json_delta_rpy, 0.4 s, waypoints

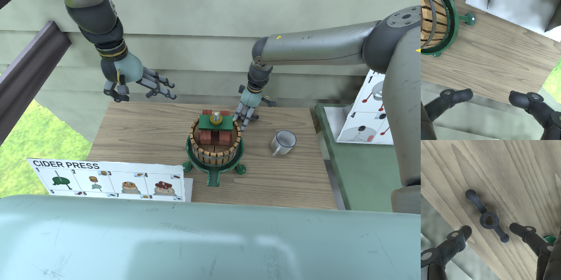R 610 -137 68, 1 1 -100, -88 47 0, 54, tips 0 -37 145, 23 102 130, 0 35 146, -23 103 129. L 463 234 301, 0 1 -100, -26 97 1, 46, tips 0 33 129, 23 -102 129, 0 -31 130, -23 -103 129. Base. Camera 121 4 696, 47 2 -88, 5 -100 0

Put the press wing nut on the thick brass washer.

{"right": {"position": {"x": 2.0, "y": -1.0, "z": -41.0}, "grip": 0.44, "thumb": {"thumb_x": 0.0, "thumb_y": 0.1, "thumb_z": 0.4}, "index": {"index_x": 0.0, "index_y": 0.9, "index_z": -1.2}, "middle": {"middle_x": 0.0, "middle_y": 0.1, "middle_z": 0.1}, "ring": {"ring_x": 0.0, "ring_y": 0.1, "ring_z": -0.4}}, "left": {"position": {"x": -0.1, "y": 0.3, "z": -0.1}, "thumb": {"thumb_x": 0.0, "thumb_y": -0.1, "thumb_z": 0.9}, "index": {"index_x": 0.0, "index_y": -0.8, "index_z": -0.5}, "middle": {"middle_x": 0.0, "middle_y": 0.4, "middle_z": 0.1}, "ring": {"ring_x": 0.0, "ring_y": -0.1, "ring_z": 0.1}}}
